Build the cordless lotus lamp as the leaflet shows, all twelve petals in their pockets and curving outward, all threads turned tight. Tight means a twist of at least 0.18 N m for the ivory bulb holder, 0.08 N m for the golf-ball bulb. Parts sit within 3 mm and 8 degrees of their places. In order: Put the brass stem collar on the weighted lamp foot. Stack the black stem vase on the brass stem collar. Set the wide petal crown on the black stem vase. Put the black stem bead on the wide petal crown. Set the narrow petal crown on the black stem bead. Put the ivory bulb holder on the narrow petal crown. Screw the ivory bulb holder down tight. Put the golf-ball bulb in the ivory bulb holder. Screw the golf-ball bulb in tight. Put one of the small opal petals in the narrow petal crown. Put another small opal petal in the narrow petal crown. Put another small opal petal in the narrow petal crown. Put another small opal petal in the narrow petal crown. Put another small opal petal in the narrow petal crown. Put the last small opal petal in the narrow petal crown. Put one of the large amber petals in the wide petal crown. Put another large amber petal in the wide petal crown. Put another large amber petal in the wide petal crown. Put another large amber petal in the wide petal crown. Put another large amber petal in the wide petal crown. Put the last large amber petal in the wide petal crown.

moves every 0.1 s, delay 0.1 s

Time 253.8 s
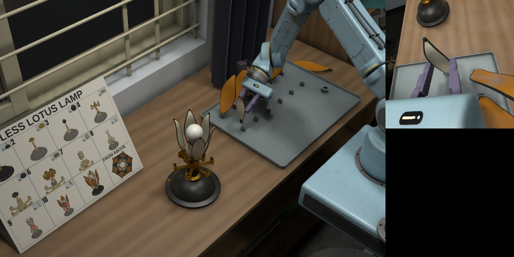C543 R538762561443550435425501566032e588662568

hold
R502500498
R503501496500499500500
R504501495
R503501496499499500500
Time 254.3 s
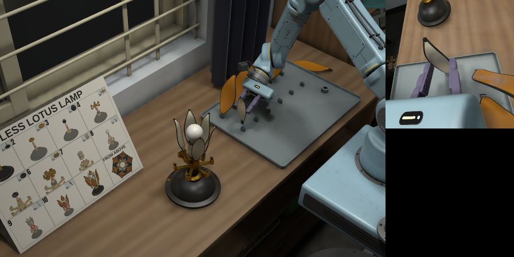C543 R539762560444550435425501566032e588662568

R502502498
R501504499
R500505500
R500505500
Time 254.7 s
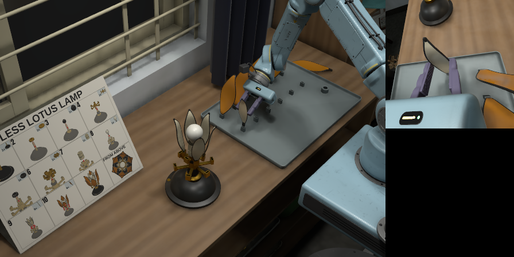C543 R540763559444550434424502565032e589663569

R500503500
hold
hold
R500504501
R500507501501500500510
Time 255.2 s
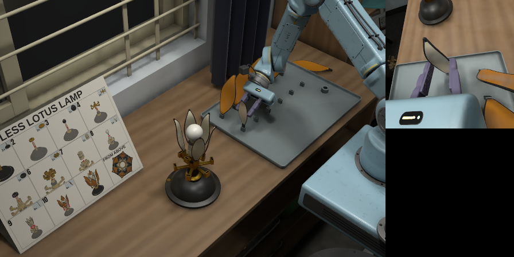C543 R540764559444549434424502565032e588664569

R499506501
hold
R498500501
R498500501500500499500
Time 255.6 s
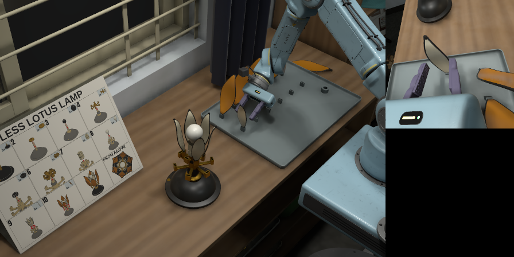C543 R540767559444550434424501565043e588665570

R498499501503500496500
R499498500508500493500
R499497498514500487500
R498495498520500482500
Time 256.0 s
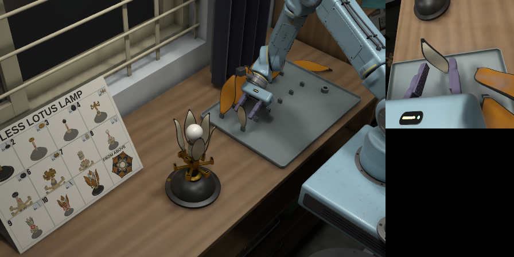C543 R539766560447557437424502565043e585662567

R497494497523500479500
R498494498524500478500
R498495498523501478500
R499495498524501478496e465481442
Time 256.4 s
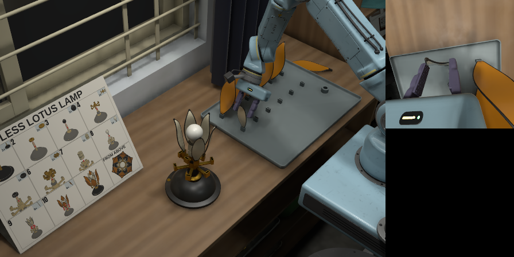C543 R538764559468586460425503566043e571647546

R499496498524500479500e470487446
R500496499524500479500e469496444
R500498499523501480500e465507440
R500500500522501481500e463516439
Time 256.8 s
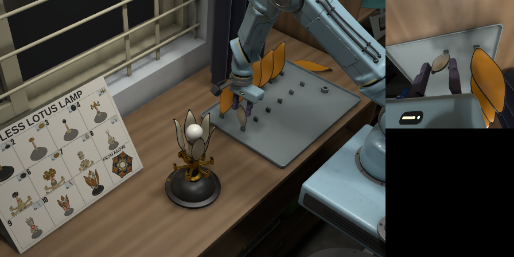C543 R538762558498600495426503567039e557641522

R501500501518501485500
R501500500513500490494
R501500499507500494500
R501500499502500497465
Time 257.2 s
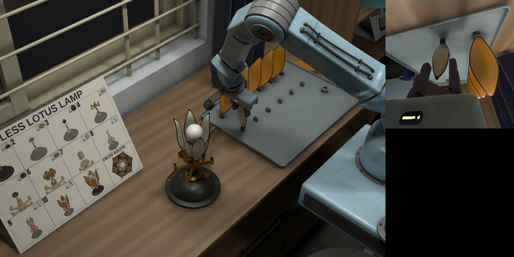C543 R538761558520596521427500569035e544648500

hold
R502501498500500500500
hold
hold
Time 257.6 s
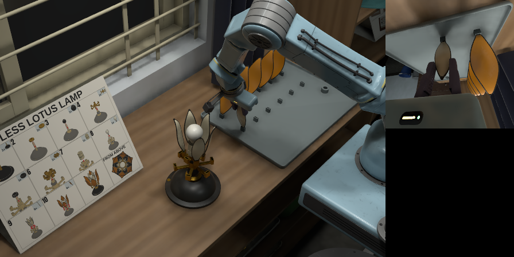C543 R538761558522595523427500569027e543649497

hold
R500497500
R500492500
R500484500
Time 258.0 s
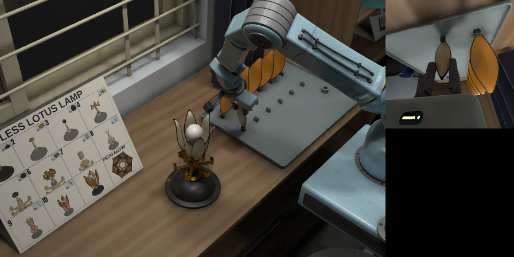C543 R539760557522595523427500569027e544649497

R498477501
R488471503e509486494
R475469504e506490493
R462469499500501500500
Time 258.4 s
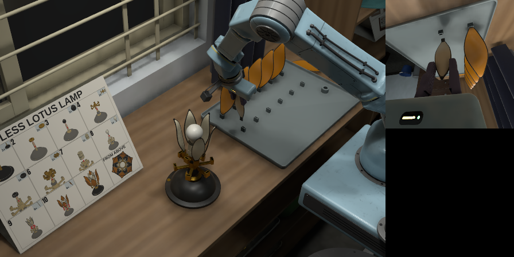C543 R535749558522595522427501569027e547643495

R453470491500501501500
R450473482
R451475475500500501500
R454477469500501501500
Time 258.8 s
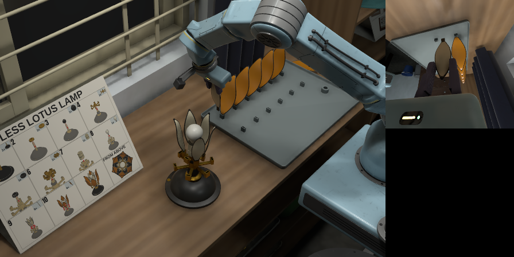C543 R515736552521595522428500569027e547643489

R456478464500501502500
R460480460
R463481457500500501500
R465482453
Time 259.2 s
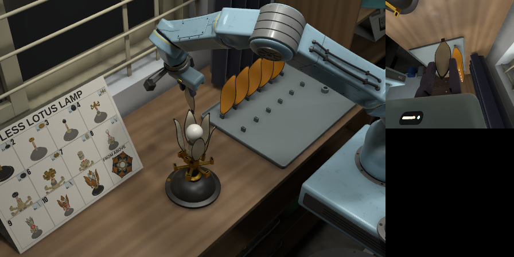C543 R496726536519596522429499570027e545645480

R469484451500501501500
R474485448500501502500
R480487446
R489490443500500501500
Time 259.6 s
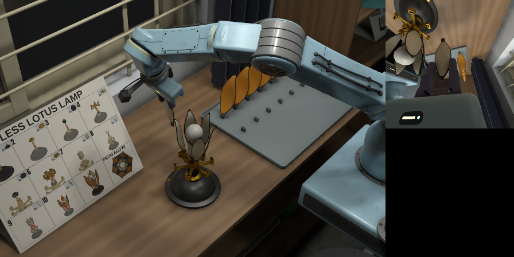C543 R483719513518596522430497571027e545647470

R498494444
R512501456500501501500
R522508471499501501500
R526513489
